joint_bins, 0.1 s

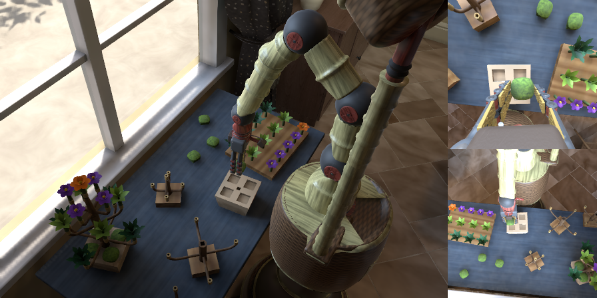R joints 4 4 40 119 -2 18 -15, 398 -27 180, 0 -1 -100, 21 -98 1, 53. Torso joints 252. Base. Camera -83 839 1390, 36 -56 -75, -82 -56 3

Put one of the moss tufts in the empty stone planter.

119 125 132 134 127 121 139 97 128 128 128 128
